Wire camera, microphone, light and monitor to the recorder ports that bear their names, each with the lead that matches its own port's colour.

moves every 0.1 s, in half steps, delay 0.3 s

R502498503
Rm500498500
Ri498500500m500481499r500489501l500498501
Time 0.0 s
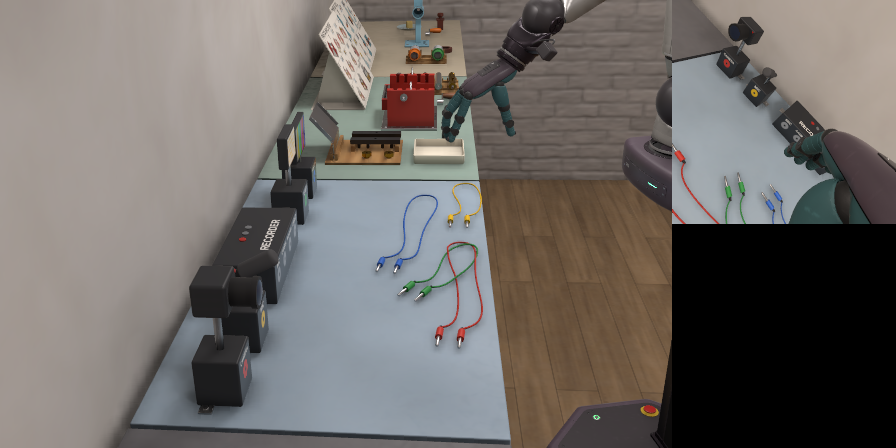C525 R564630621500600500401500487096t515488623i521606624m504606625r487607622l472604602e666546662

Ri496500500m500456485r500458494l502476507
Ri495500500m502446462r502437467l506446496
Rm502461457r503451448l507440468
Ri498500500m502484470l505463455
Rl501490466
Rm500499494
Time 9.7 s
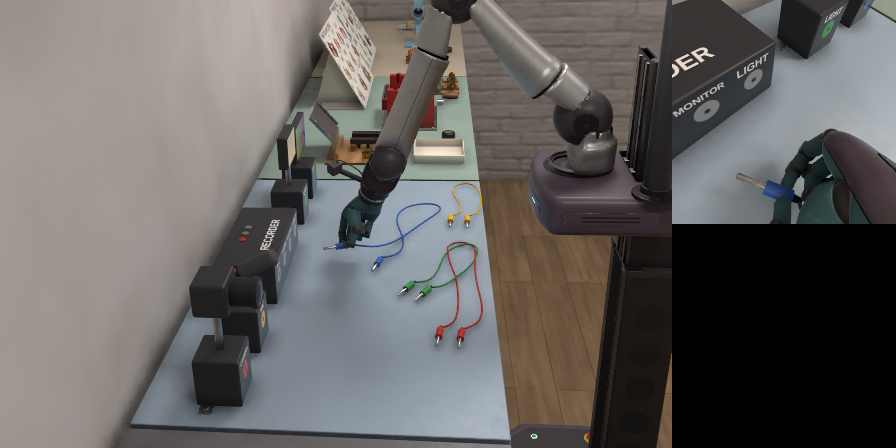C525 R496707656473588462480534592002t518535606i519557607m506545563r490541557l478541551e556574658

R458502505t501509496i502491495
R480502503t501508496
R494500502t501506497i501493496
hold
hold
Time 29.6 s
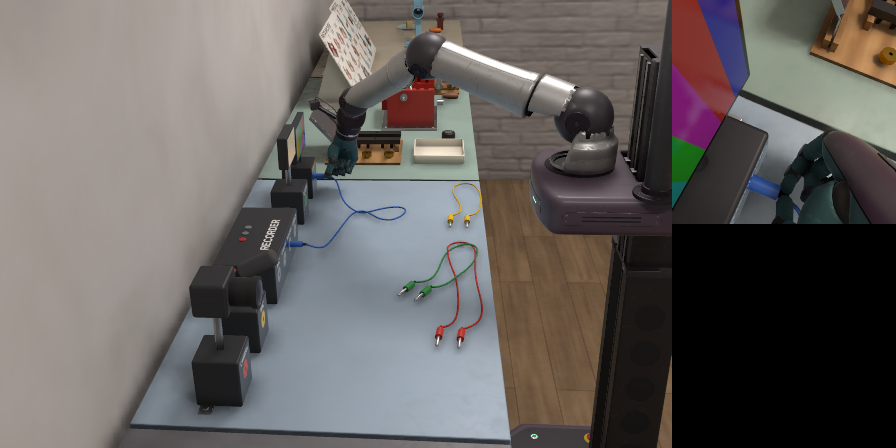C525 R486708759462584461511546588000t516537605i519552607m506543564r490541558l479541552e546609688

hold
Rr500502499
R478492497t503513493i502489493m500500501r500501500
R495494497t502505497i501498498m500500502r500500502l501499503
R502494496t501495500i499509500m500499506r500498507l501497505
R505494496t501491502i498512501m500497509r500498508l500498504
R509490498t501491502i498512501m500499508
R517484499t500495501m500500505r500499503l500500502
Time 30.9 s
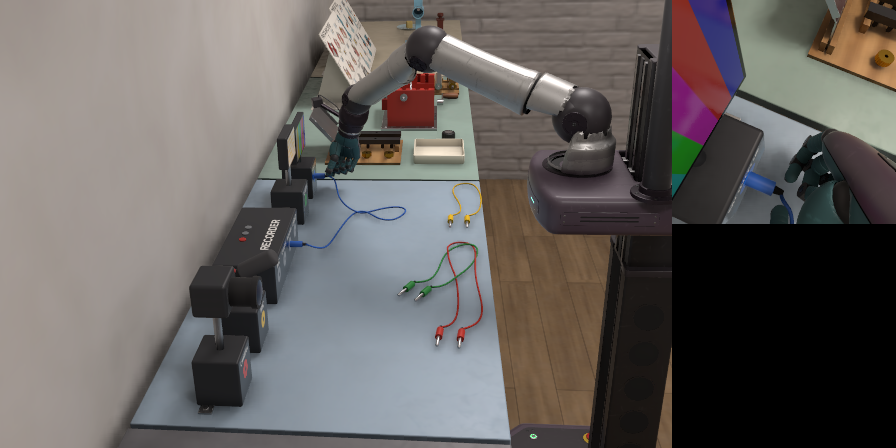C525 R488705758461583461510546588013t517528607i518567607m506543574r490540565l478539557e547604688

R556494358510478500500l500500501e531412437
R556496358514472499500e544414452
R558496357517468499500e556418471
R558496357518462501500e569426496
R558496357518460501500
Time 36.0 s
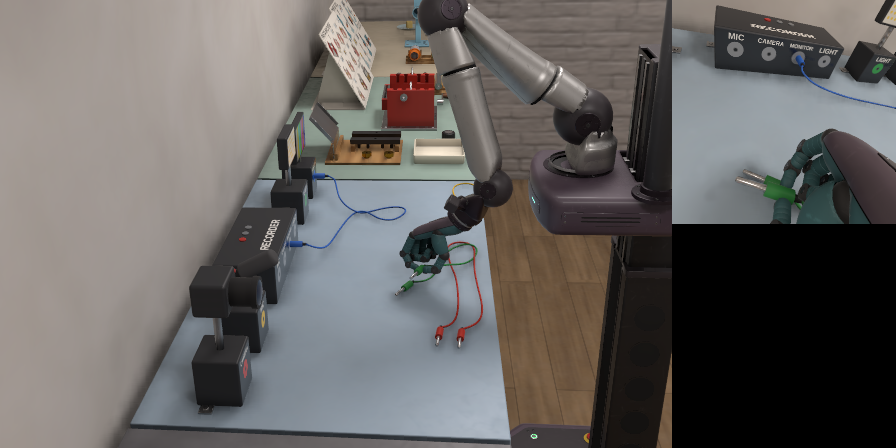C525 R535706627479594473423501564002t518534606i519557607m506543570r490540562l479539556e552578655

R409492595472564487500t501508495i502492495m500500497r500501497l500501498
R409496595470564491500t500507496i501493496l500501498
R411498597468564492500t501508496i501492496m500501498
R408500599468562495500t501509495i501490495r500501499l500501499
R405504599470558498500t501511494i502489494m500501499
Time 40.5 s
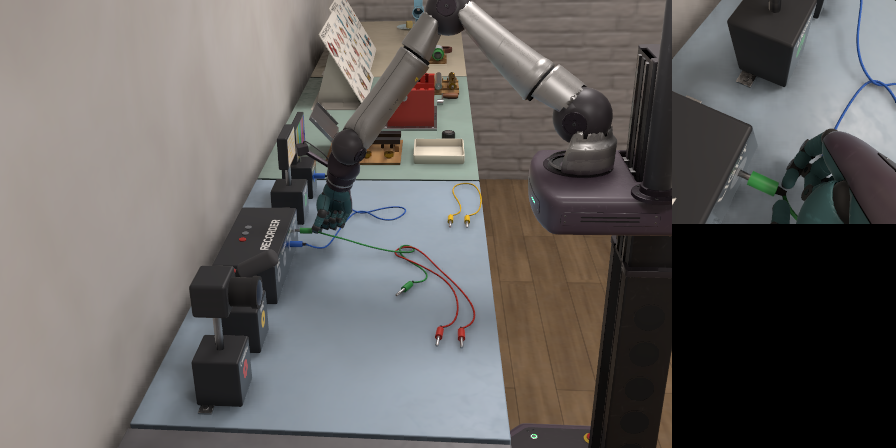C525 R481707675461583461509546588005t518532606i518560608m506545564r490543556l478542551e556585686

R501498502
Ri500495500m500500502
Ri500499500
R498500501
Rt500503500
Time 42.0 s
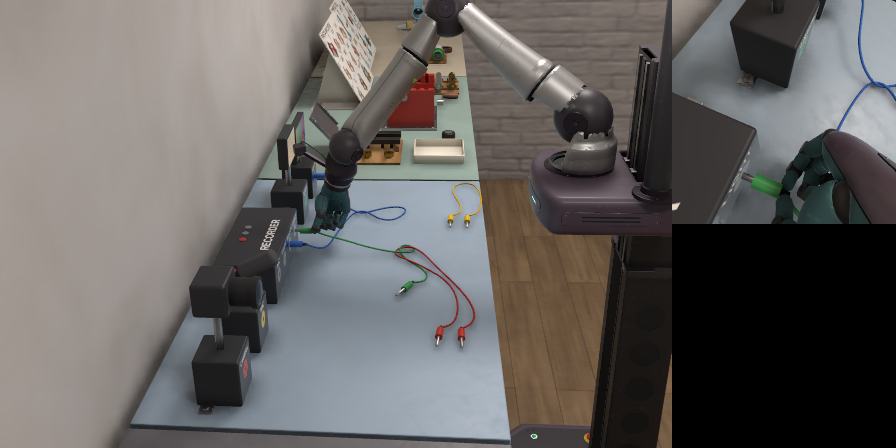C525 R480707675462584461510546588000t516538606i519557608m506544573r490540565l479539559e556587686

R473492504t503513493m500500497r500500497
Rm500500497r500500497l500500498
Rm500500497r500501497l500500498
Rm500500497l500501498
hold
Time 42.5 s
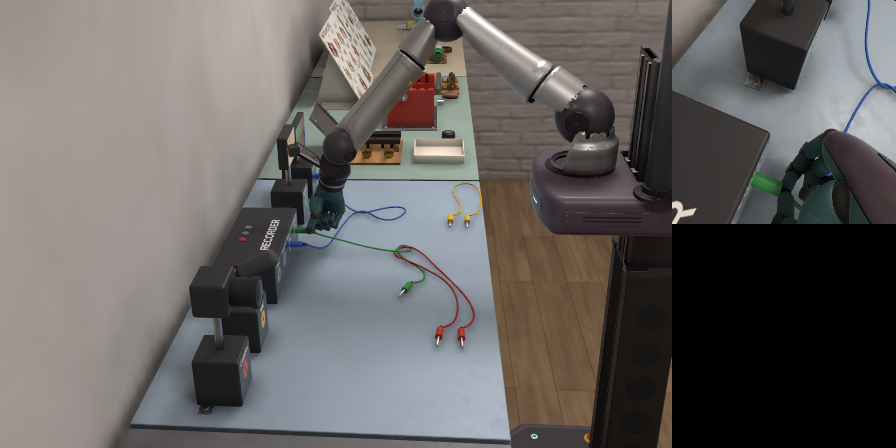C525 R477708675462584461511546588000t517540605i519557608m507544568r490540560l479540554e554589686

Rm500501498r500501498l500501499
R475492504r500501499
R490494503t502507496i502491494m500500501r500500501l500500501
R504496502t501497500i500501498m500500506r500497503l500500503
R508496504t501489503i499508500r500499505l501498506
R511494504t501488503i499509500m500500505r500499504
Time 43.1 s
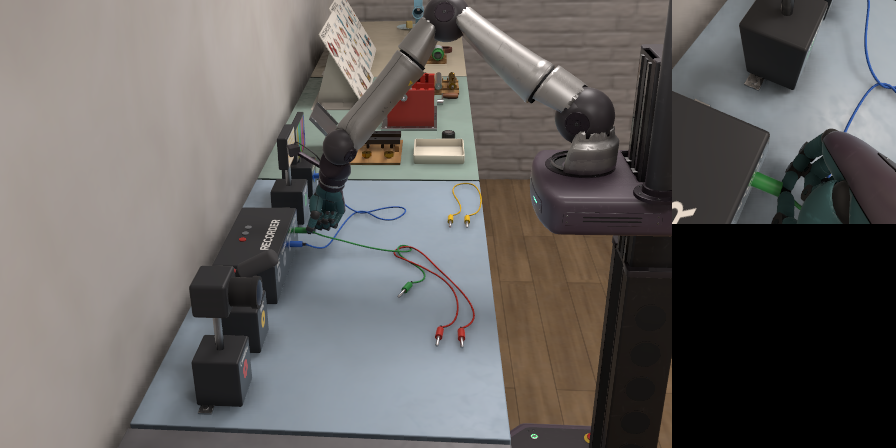C525 R477708675462584461511546588000t517540605i518557608m507545564r490542557l478541552e554589686

R518488503t501489503i499508501r500500504l500499504
R530478499t500496500i500503500m500499505l500500502
R555472479503494500500t500500499r500500502
R579472455507484499500i500499500r500500502
R597478433516468500500
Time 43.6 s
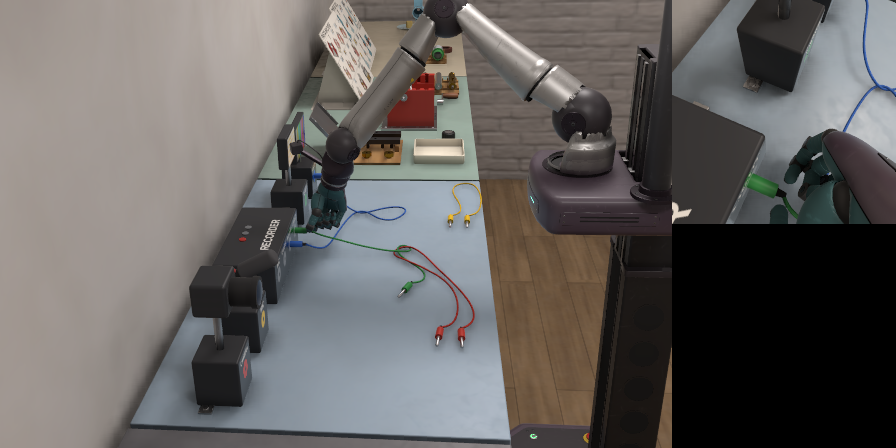C525 R478706676461583461510546588013t518527608i517566608m507544571r490540563l478539558e556587687

R602484419524452501500r500501501
R599490416530442502500
R596494416532438505500
R595496420532438508500
R595500420532438511500
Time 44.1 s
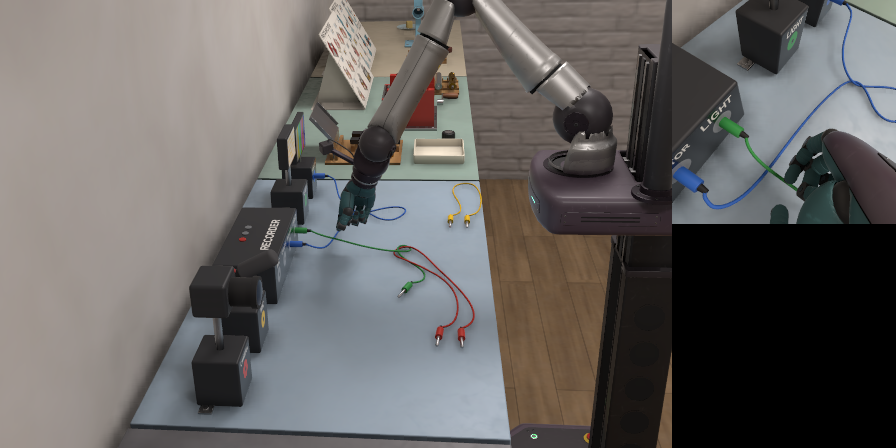C525 R497702664468587463490536593012t518528607i517566608m507543575r490540566l479539559e562574678

R593508421528438513500e485508478
R590518418525440516500e464530487
R588530417521446517500
R583536421514458514500
R568534438507474509500
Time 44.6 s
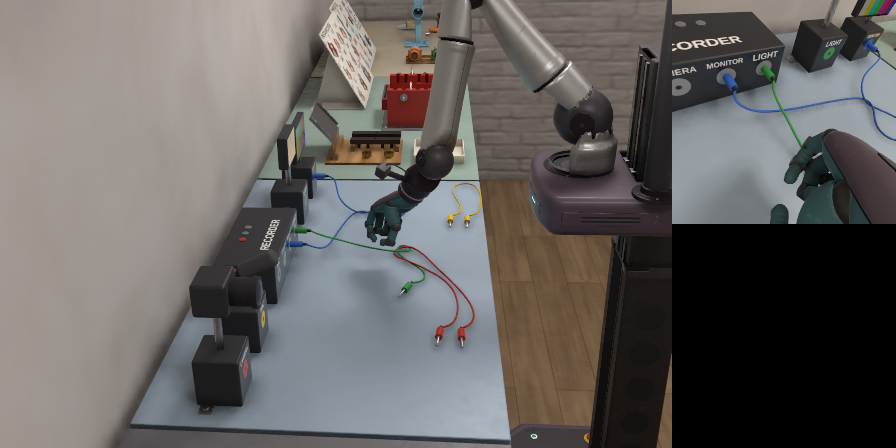C525 R518702647478594472446512584012t518528607i517566608m507543575r490540566l479539559e563569665

R547526460504488505500
R526516482
hold
R504502499
hold
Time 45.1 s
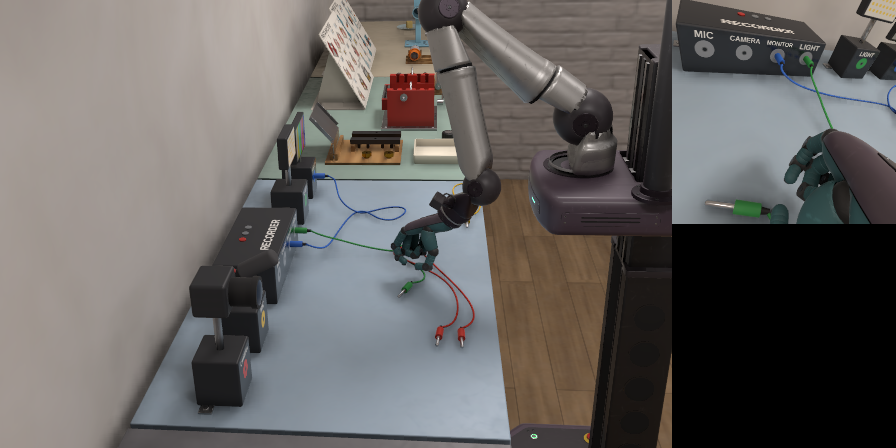C525 R532709633477594475427500569012t518528607i517566608m507543575r490540566l479539559e550581659

hold
R499500496498492501500
R494502489498482501500
R489508483500468500500
R487514480500460500500
R487526480500466500500
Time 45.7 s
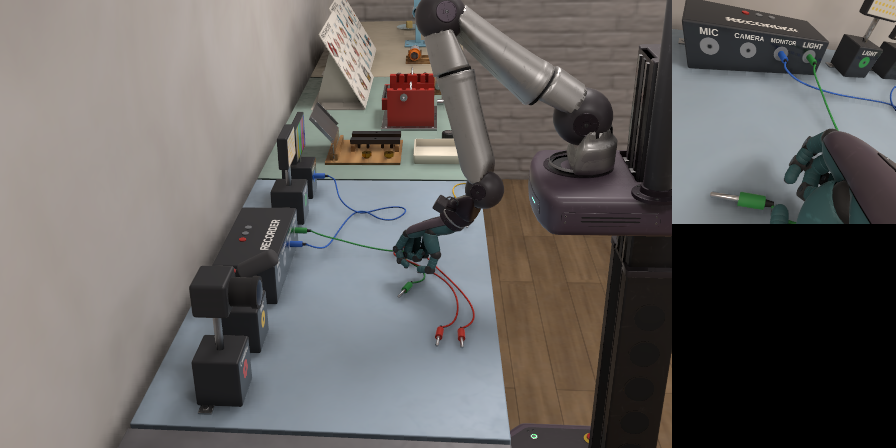C525 R533710632477594474426500567012t518528607i517566608m507543575r490540566l479539559e549582658

R490536485498478501500
R495538491
R499532496
R503520500501498502500
hold
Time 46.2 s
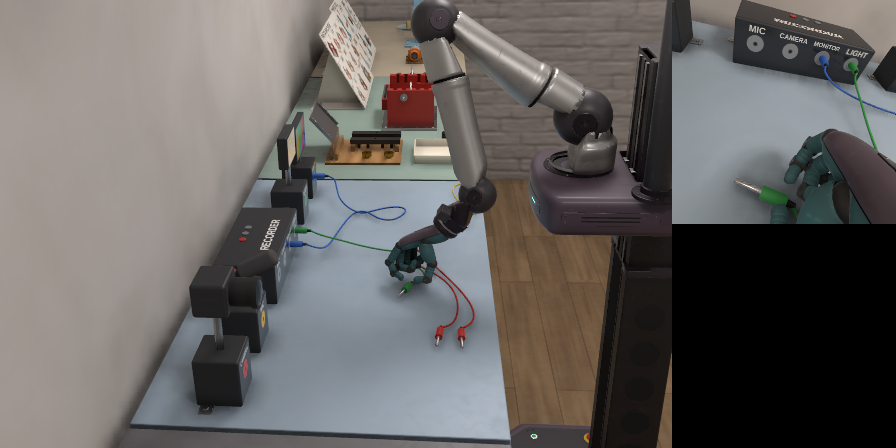C525 R530715627483594470412500548012t518528607i517566608m507543575r490540566l479539559e547586660

R501502502
Rt499500500
hold
Rt499505500i500495500
hold
R502502499i501495500
R500502497i501495500
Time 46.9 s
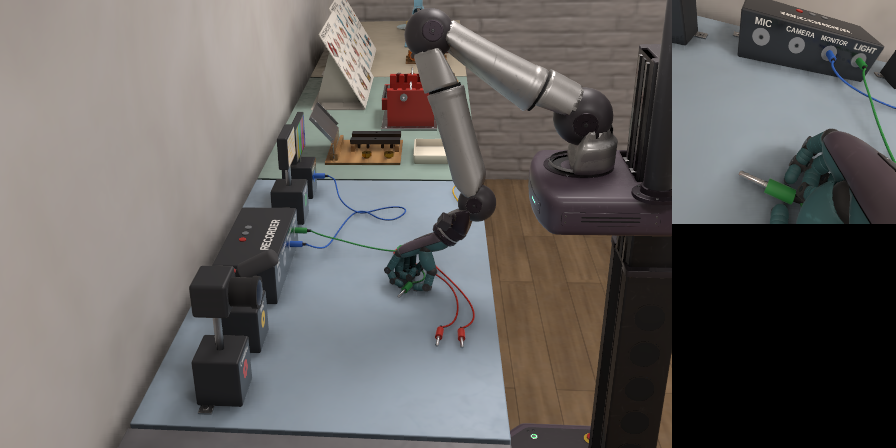C525 R530718627483594470412499547011t518528606i518566608m507543575r490540566l479539559e544591660

hold
Rt500500501i499500500
R500498497t501504498i501496497m500500498r500500499l500500499
R502486499t502510495i502490494m500500497r500500497l500500497
R500468503t502514492i503486491m500500497l501500497
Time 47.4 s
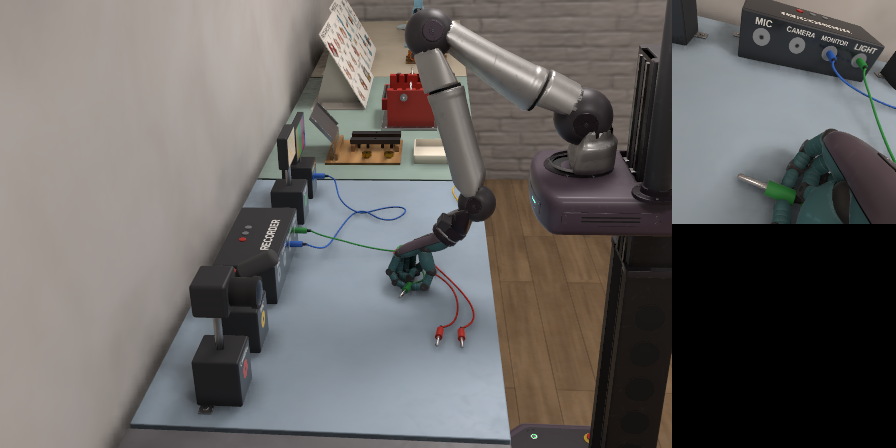C525 R530718627483594470412499547004t517533606i519559608m507543575r490540566l479539559e544591660

R499438521500502500500t501509496i502490495m500500497r500500497
R496418547500506500500t501506498i501493498m500500497r500500497l501501498
R489420586498516497500i500494498m500500497l501501498
R483440621496528495500m500500497r500500497l500500498
R478462645493542491500t500506497i501493497m500500497l500500498
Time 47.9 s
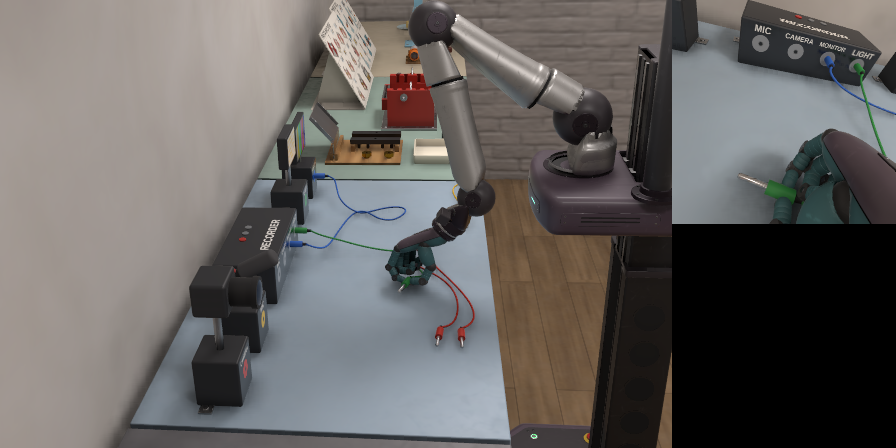C525 R529714627483594470412499547001t518534605i519557606m507543571r490540563l479539556e547585660

R477478654490552487500m500500497r499500497l500500498e572456558
R475488655485558484500e561468548
R476494657480560485500m500501497r500501498l500501498e547478537
R476496657478560485500t500507496i501492496e533486522
R476498657476562486500t500506497i501493497l500501499e516494510
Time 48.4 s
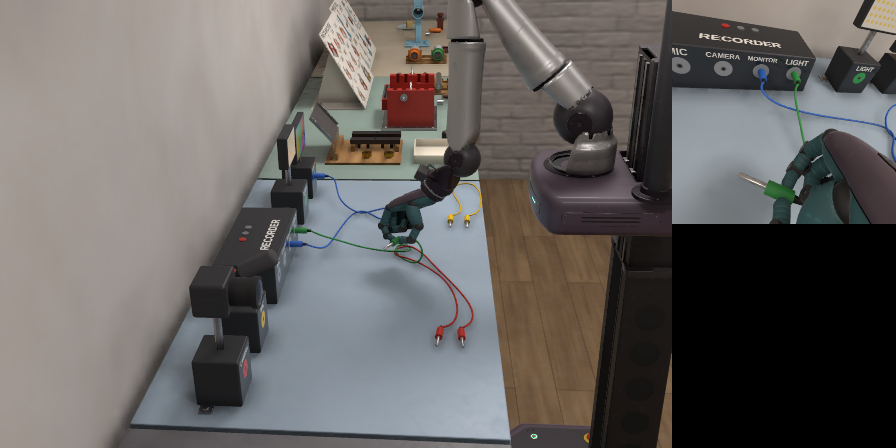C525 R525702652481594471425506566002t518534606i518558608m507543566r490540559l479540553e566568671

R475498655476562489500t501508496i502492496m500501499r499501499
R474500654475562492500t501510495i502490494l500501500
R465500648474560493500t501511494i502488493r499502499
R448498641473558496500t501513493i502487493
R419496613479550499500t502515492i503486492
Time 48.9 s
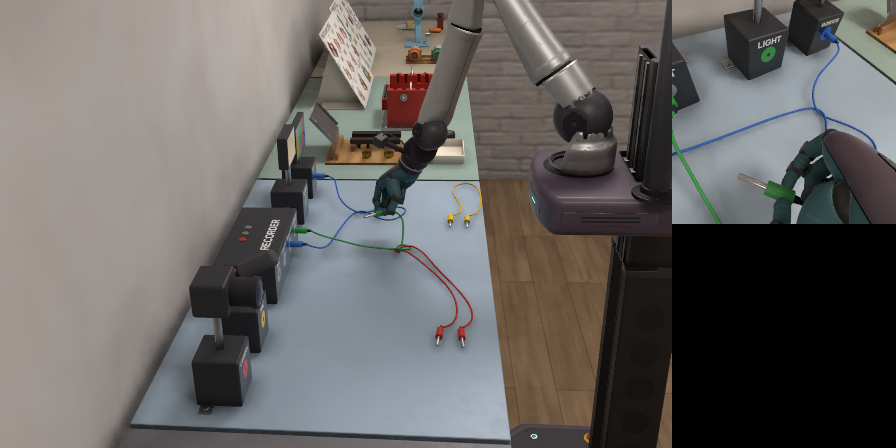C525 R519701687477591465465526590002t518534606i519558608m507545563r490541557l478541551e572565677

R394498585484540500500t502515491i503486491
R386512550490526500500
R396524527494516499500
R428532512
R458530505
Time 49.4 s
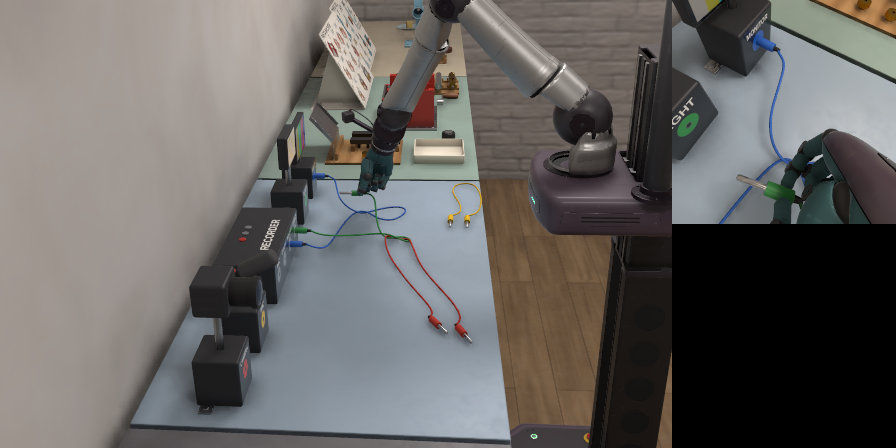C525 R504701715464584460503544590002t518535606i519557607m507545563r489543556l478542551e554577664

R482522504t501511494i502489494
Rt501506497i501494497m500500499l500500499
R500502500
hold
Rm500500501
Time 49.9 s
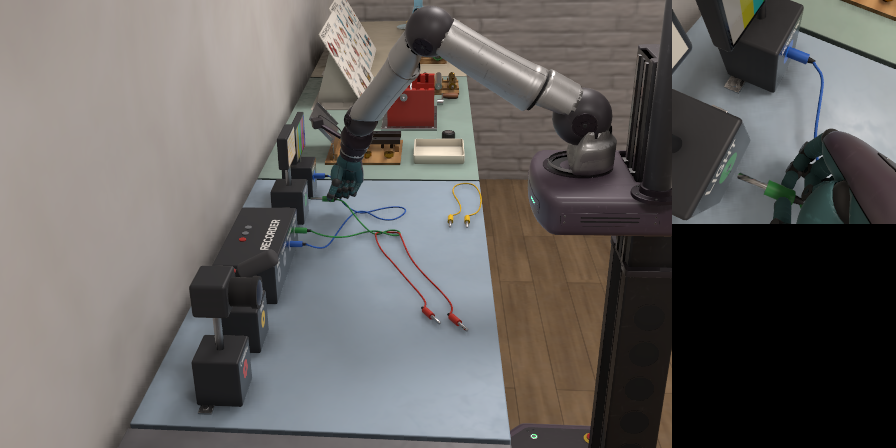C525 R488707718461583460509546588002t518535606i518557607m507545563r489543556l478542551e544590660

hold
hold
R500498503
R497500505
R492500506
R491500505
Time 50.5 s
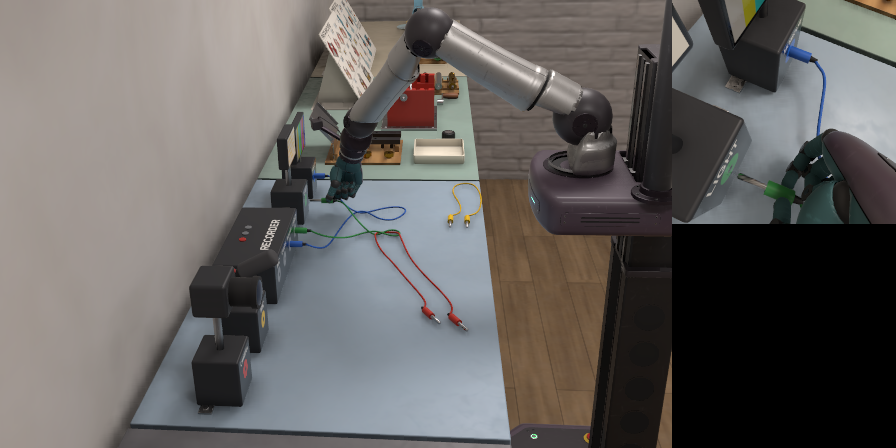C525 R488707718461583461509546588002t518534606i518558608m507545563r489543556l478542550e544591660

R487498503
R484498500
R482498499
R480498501
R481498502
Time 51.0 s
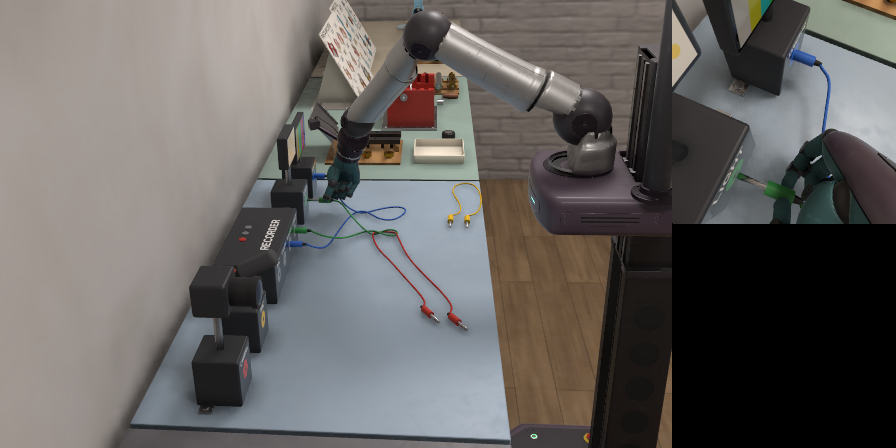C525 R486708719461583461509546588002t518534606i518558608m507545563r489543556l478542550e543592660

R481498502
R483498501t501507496i502492496l501500501
Rt502508496i502491495
R492498499t502510495i502489494
Rt503512494i502488493
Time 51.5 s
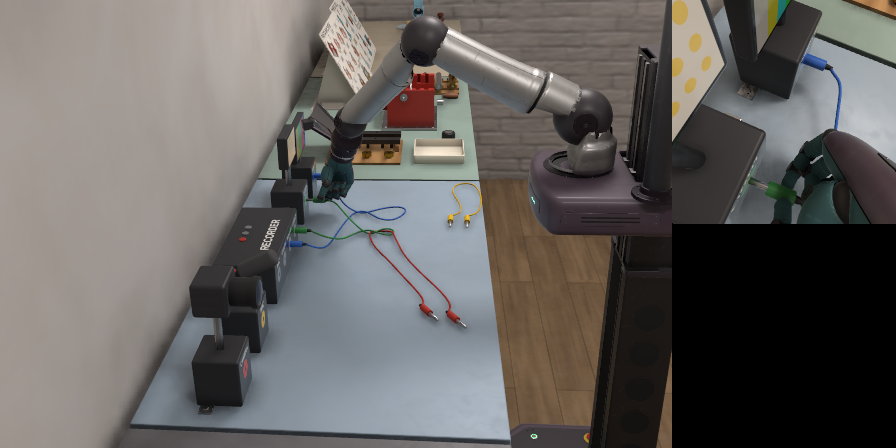C525 R482707719461583461510546588002t517535606i518558608m507545563r489543556l478542550e542595660

Rt504513493i503486492
Rt504515492i503485491
R490498500
R487498500
R483498501
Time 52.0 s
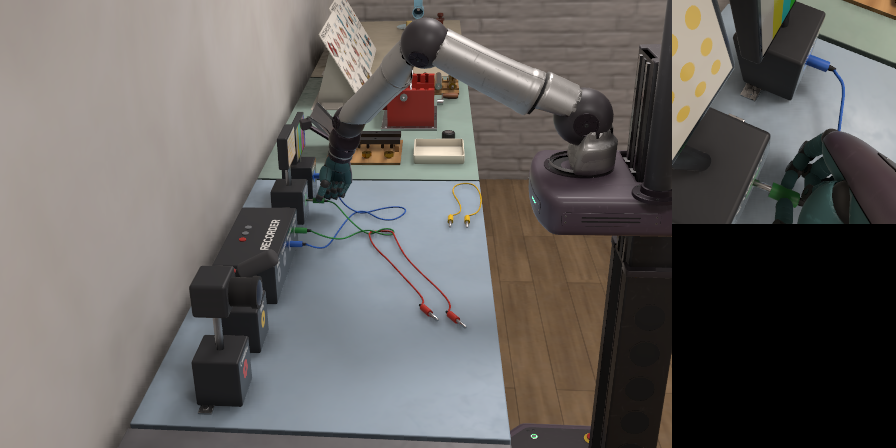C525 R481708719461583461510546588002t516535605i518557607m507545563r489543556l478542551e541596660

R486498501
R487498500
hold
hold
R496498501t503511494i502489493
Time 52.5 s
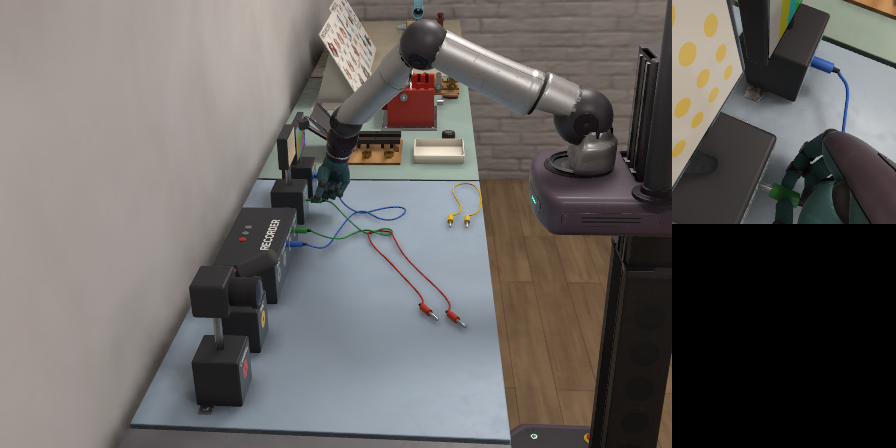C525 R480707719461583461510546588002t516535605i518557608m507545563r489543556l478542551e541597659

R503498500t501504498i501496498
R506498501t500499500i500501500
R509498498t500497500i500502500
R518500496
R529500495
R532498495
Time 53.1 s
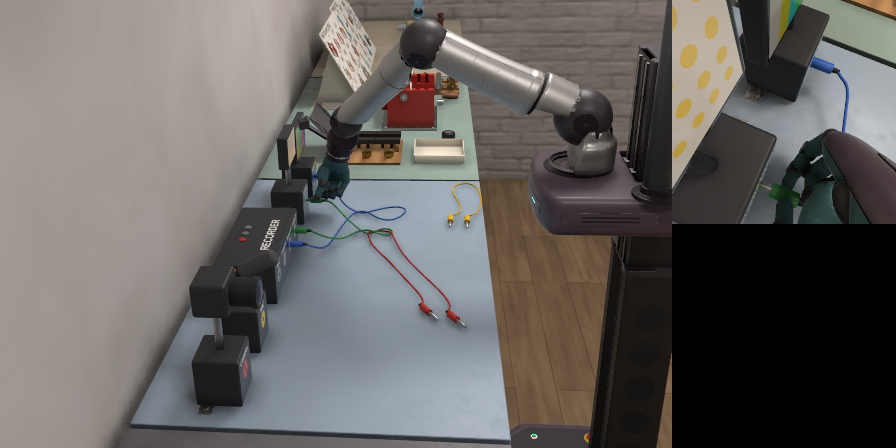C525 R480707719461583461509546588003t516534605i518558608m507545563r489543556l478542551e541596659

R529498495
Rt500502500
Rt501501500i500502500m500499504r500498503l500498503
R504498499t501501501m500498507r500499503l500499503
Rt502500501m500498508r500498506l501498506
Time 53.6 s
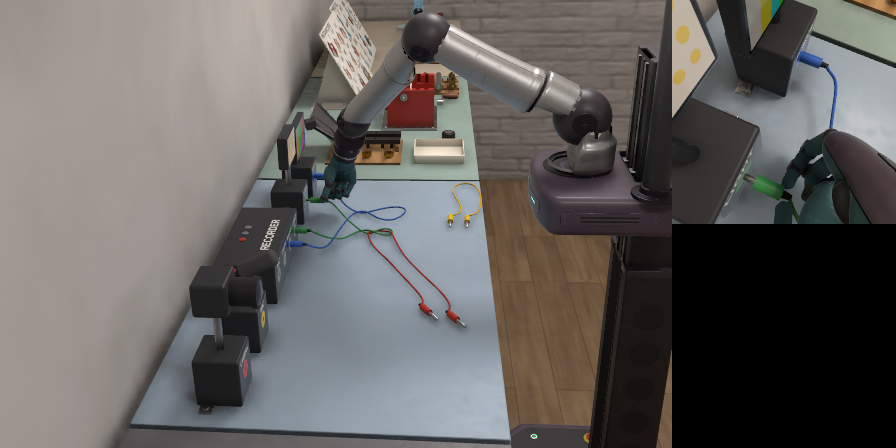C525 R485707719461583461509546588006t516532605i518560608m507545563r489543556l478542551e543593660

Rm500500506r500500504l500500504
Rt501505500i500495500m499500505r500499506l501499505
Rt500505500
R501498502i501495500
Ri501495500
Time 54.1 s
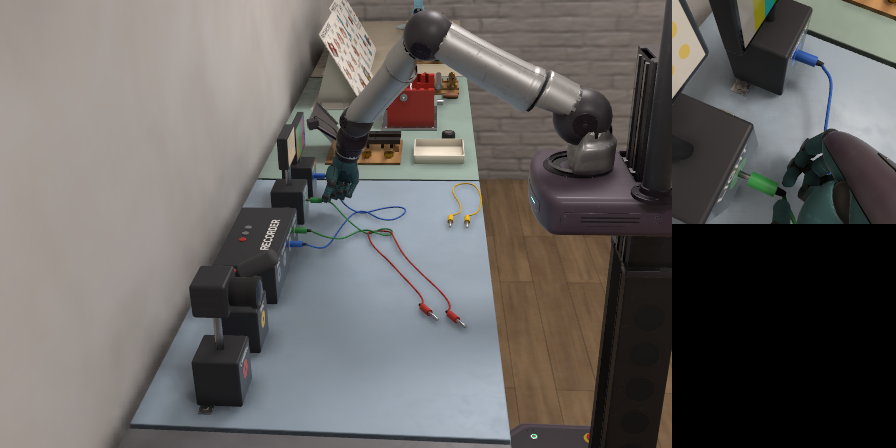C525 R486707718461583461509546588005t518533606i518562608m507543571r490541562l478540556e543592660

R498500501i500500499
Rt500503499i499501499
R497500500t500501498i500496498
Rt502507495i502490496m500500498r500500498l500500498
R496500501t503512492i503486492m501500497r500500497
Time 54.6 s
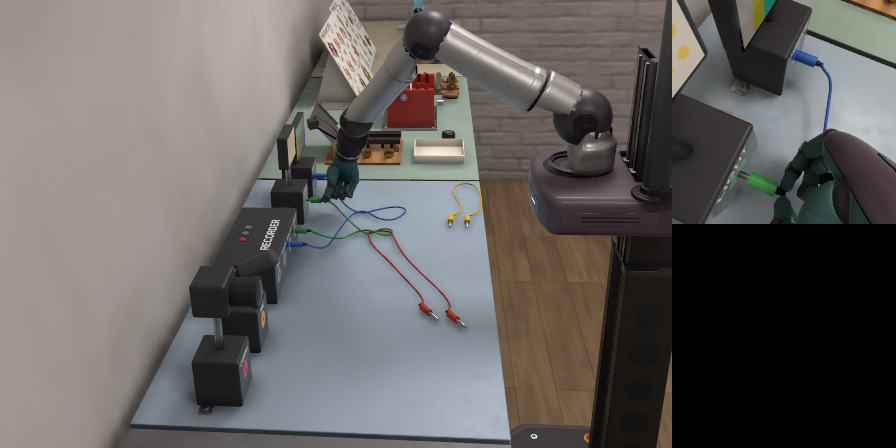C525 R486707719461583461509546588000t517536607i519557608m506543574r490541566l479539559e543592660

R493498501t503514491i503486491m501500497l501500497
R487496500t503514492m500500497r500500497
R480494501i503487493m500500497r500500497l501501498
R473494501t503513493m500500497l501501498
R466494502m500500497r500501497l500500498
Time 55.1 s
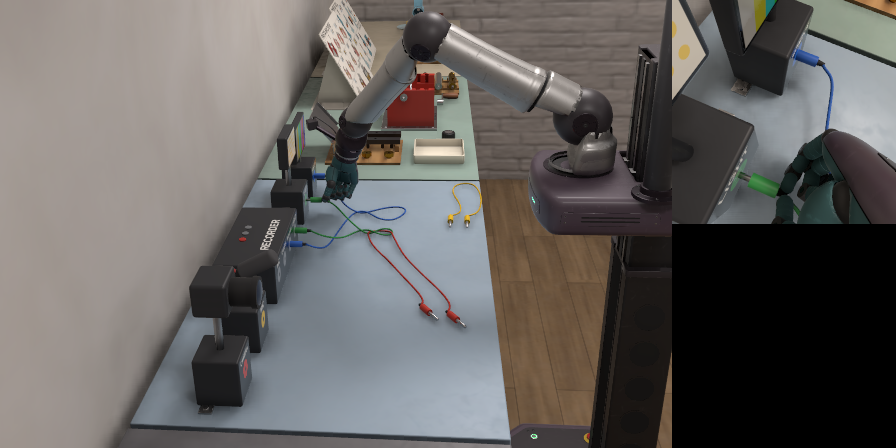C525 R485708719461583461510546588000t516537605i519553606m507543571r490540563l479539557e543593660

R460492501t504514493m500500497l500500498
R460492501i503487492m500500497r500501497l500500498
R467492501m500500497l500501498
Rm500501498r500501498l500501498
hold
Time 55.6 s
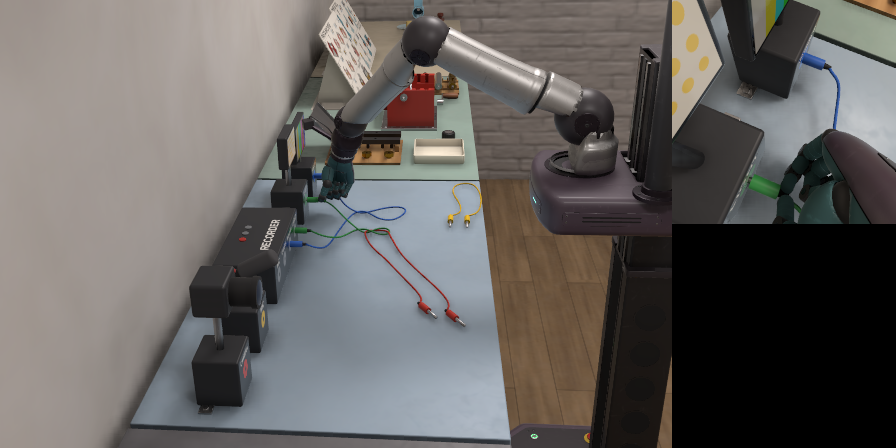C525 R482707719461583461510546588000t516538605i519553607m507543567r490541559l479540554e542595660

Rm500501499r500501499l500501499
R470492501500498503500m500501499
hold
hold
R486494498
R500496497t503509495i502493495m500499502r500500502l500499501
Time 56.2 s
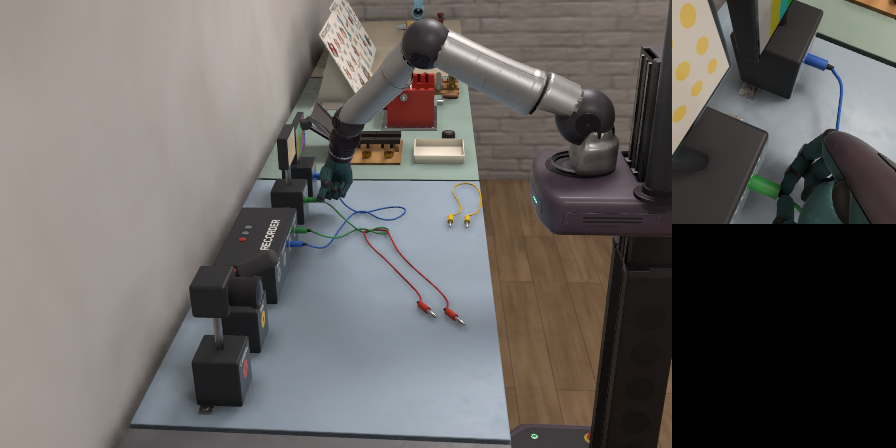C525 R482708719462584461511546588000t516538605i519553607m507545563r490542556l478542551e541596659

R506496498t502499500i500504499m500499506r500499504l501499503
R506494498t501491502i498511501m500498508r500499506l501497506
R513484500t501490503i497512501m500499508r500499504l501498507
R526478494t501491502i498510501m500500506
R544470462t500497499i499503500r500500502
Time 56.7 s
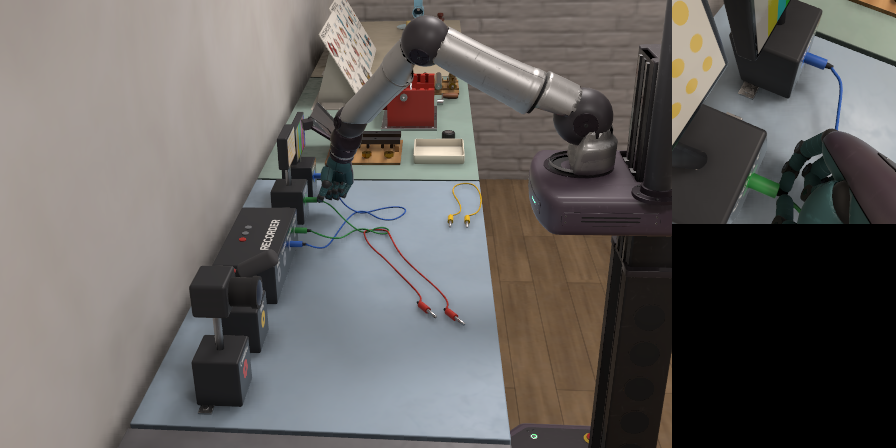C525 R482708719461583460510547588000t517537605i521555607m507544565r490542558l478541552e542594660

R557472424t500500499
R564480385503492500500r500500502
R564488365504482499500i500499500r500500502
R560492363507464499500
R554494372511446501500r500499501
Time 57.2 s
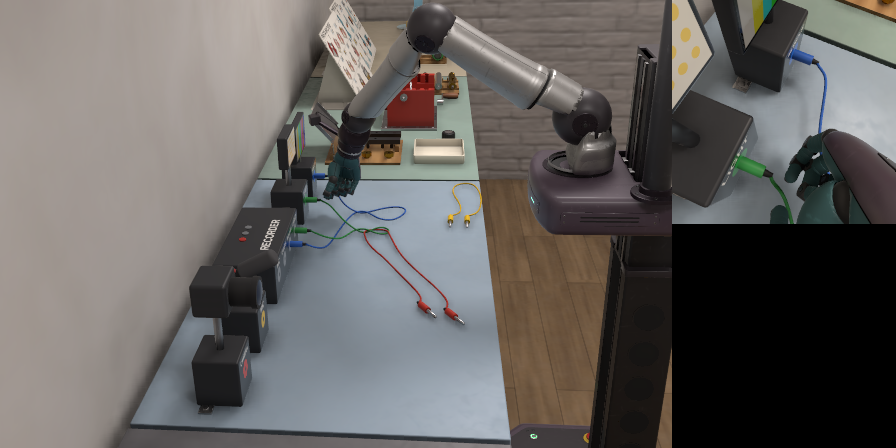C525 R488703714461583460509547588013t518528607i517567608m507543574r490541564l479539559e546587657

R549496392514434502500r500499501
R543496407515430503500
R538496416514428504500
R535496419513428507500
R533494420512428508500
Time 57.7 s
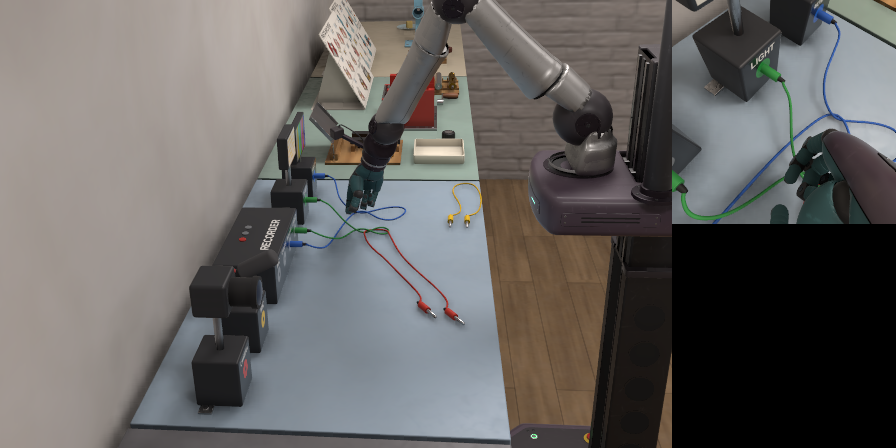C525 R501702685473586456483540590012t518528607i517566608m507543574r490540566l479539559e558571653

R532492418512430511500
R534494417510430513500
R534494417510430513500
R534496417508428514500
R534498417507428515500
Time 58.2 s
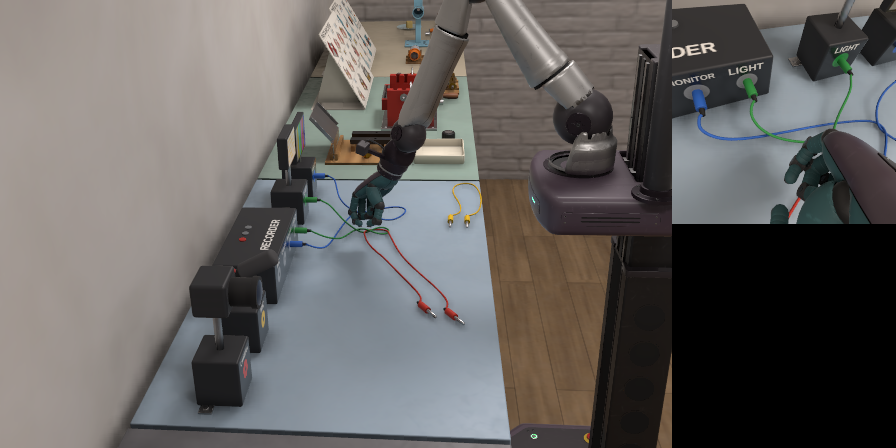C525 R510701667493590457436529571012t518528607i517566608m507543574r490540566l479539559e568566672

R534502417504428515500
R535504419502430516500
R533506420501430517500
R535510416498430517500
R536516410497430515500
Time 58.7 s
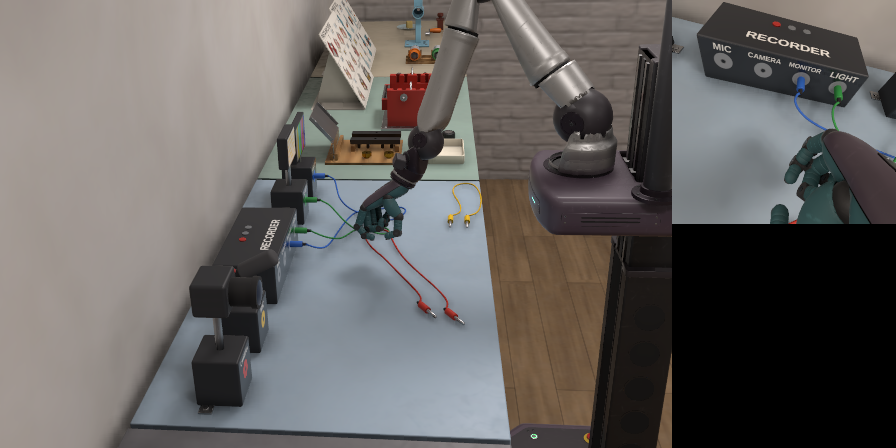C525 R518701649506593463406517529012t518528607i517566608m507543574r490540566l479539559e572570685

R540522402497430515500
R543528394496440514500
R547532391496452511500
R539528410497470505500
R530520438
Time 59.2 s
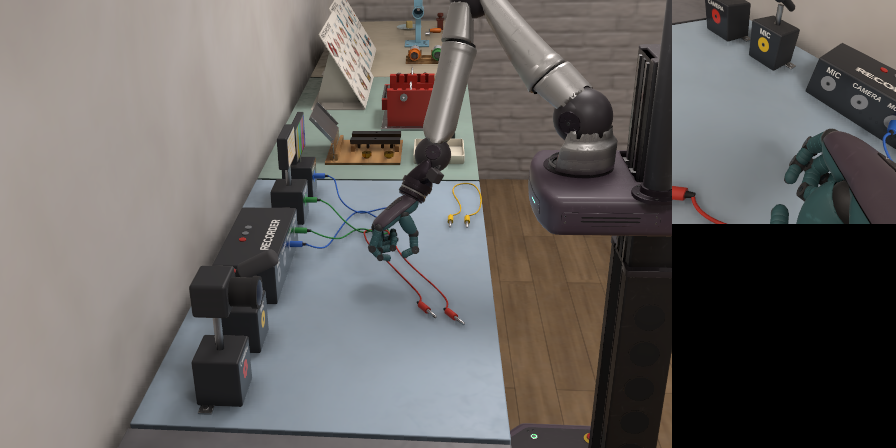C525 R526704630513594468403505476012t518528607i517566608m507543574r490540566l479539559e569581696

R517510466498496501500
hold
hold
hold
R508506488
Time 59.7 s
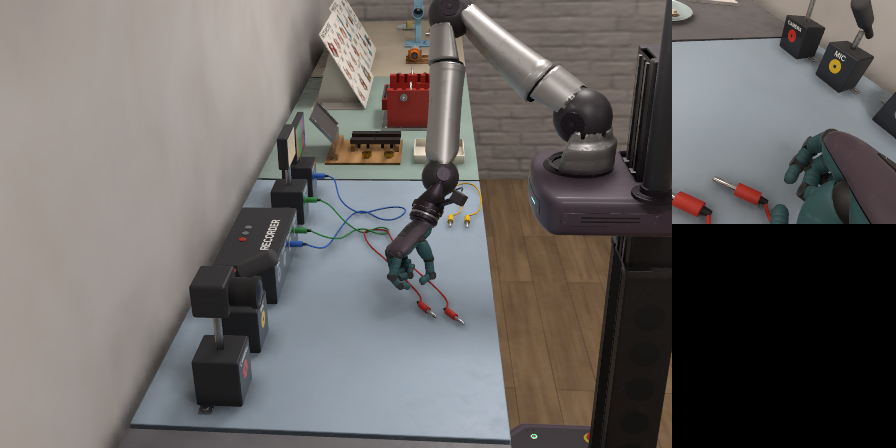C525 R533709612516594469411500454012t518528607i517566608m507543574r490540566l479539559e558589692

R516514475
R518530468
R516544472
R510544484
R506536495
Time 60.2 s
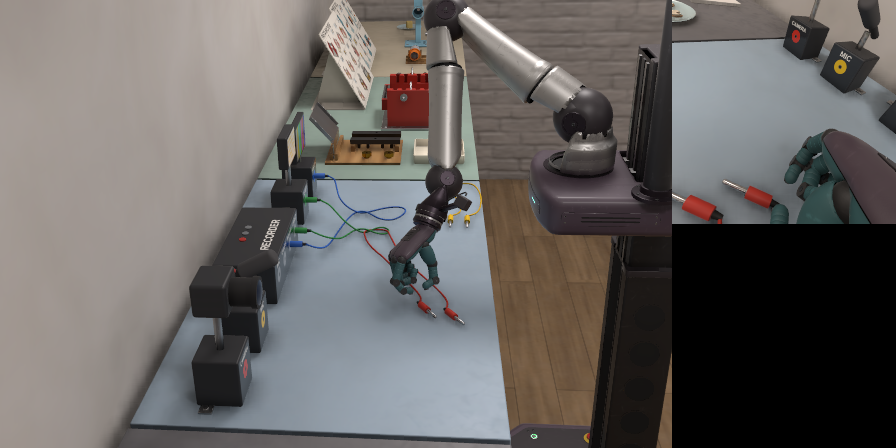C525 R535711609516594469411500454012t518528607i517566608m507543574r490540566l479539559e556590689

R503520500
hold
hold
hold
R502502499t500504500i501495500
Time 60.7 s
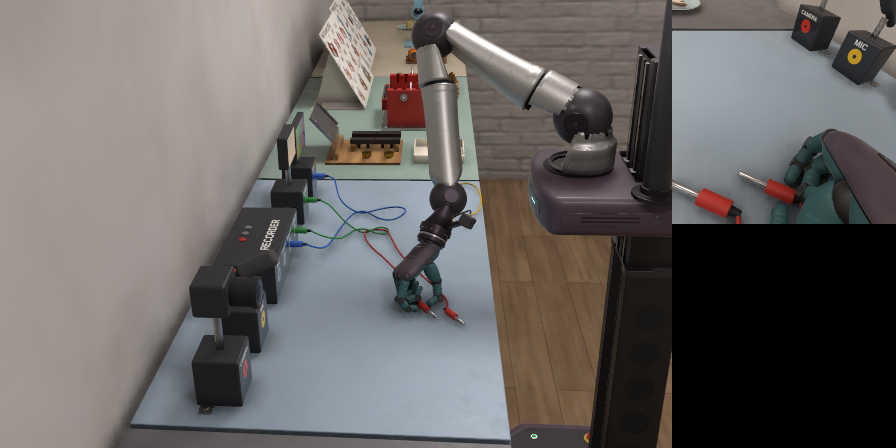C525 R536718607516594469411500454011t518528606i517566608m507543574r490540566l479539559e549598686

hold
R502502496i501495500
Rt499503500i500495500
hold
R503498498
R503488500t500504498i501496497m500500499r500500499l500500499
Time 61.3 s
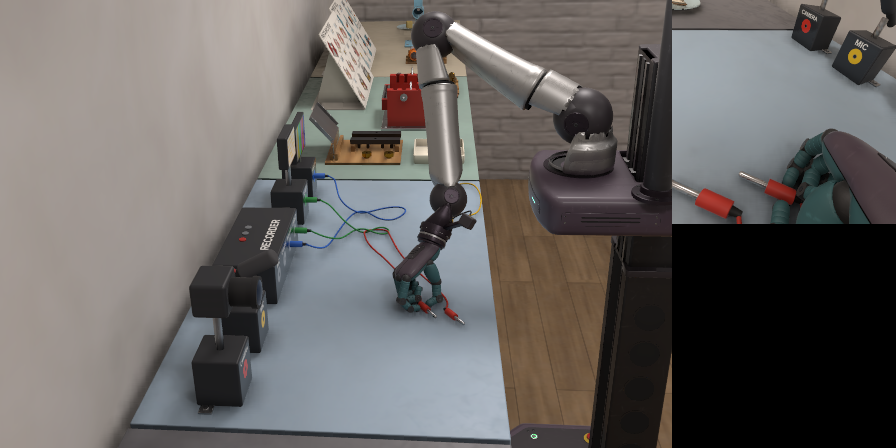C525 R536719606516594469411500454005t518532606i519560607m507543574r490540566l479539559e549598686

R501470502500502500500t501510495i502490494m500500497r500500497l500500498
R492440509500514500500t502512494i503488493l501500497e533436494
R480418516500528500500t501507497i501493497m500500497r500500497e548408483
R466422527502544499500t501504498i499495498m500500497r500500497l501501497e546408468
R453442535500558497500m500500497r500500497
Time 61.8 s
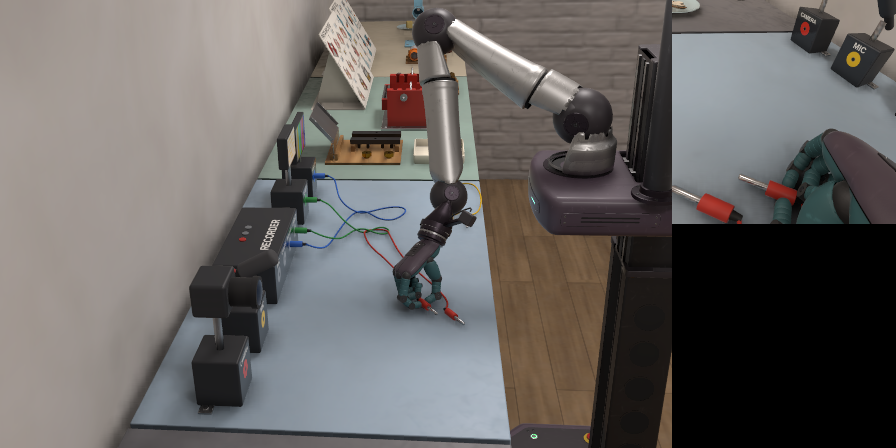C525 R536716606515594469411500455001t518534605i519558606m507543572r490540564l479539558e550596685

R450466537500566497500m500500497r500500497l500500498
R450480537501570494500m500500497r500500497l500500498
R453488537501570494500i501494496m500500497l500500498
R452492536501570494500t500506496i501492495m500500497r500501498l500501498
R453494535499570496500t501508496i502491495
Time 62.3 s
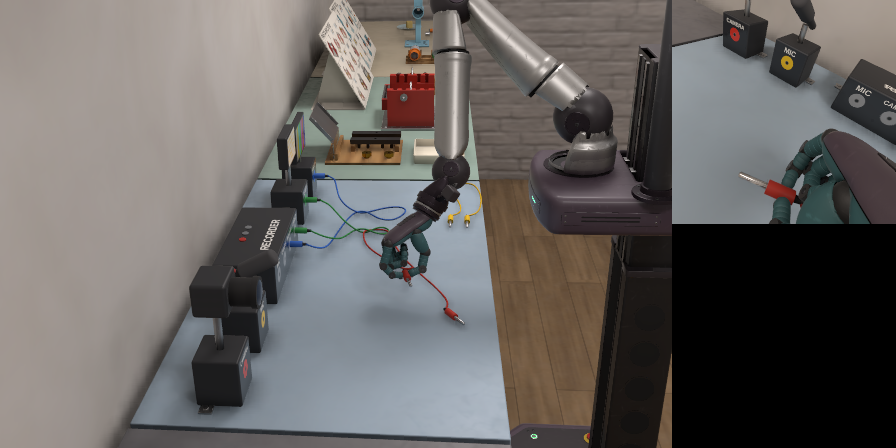C525 R526703612504594466400502492002t518534605i519558607m507543568r491540560l479539554e558579679

R453494535499570496500t501510495i502489494m500501498r499501499l500501499
R453496535498570494500t501511494i502488493r499501499l500501499e494494454
R453496535498570494500t501513493i503487492m500501499e492500461
R452498536496570495500r500501499
R453498535496570495500t501514494i503486493m500501499r500502499l500501500
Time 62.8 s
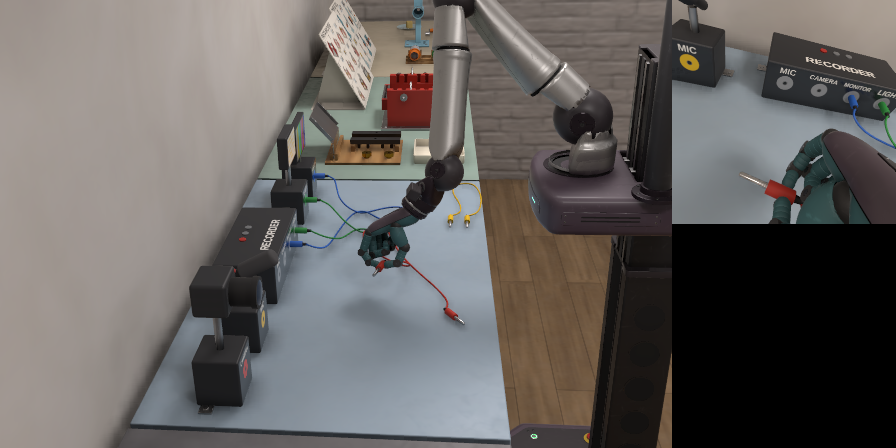C525 R515701620490594466410506544001t518535605i519557607m507544564r490541557l479541551e558573666

R453500535496570495500t501513494i503487493
R453500535496570495500t501508497i502491496r500501499
R453500535495570497500t500506498i501493497
R451500534493570498500t500506497
R447502537494570499500
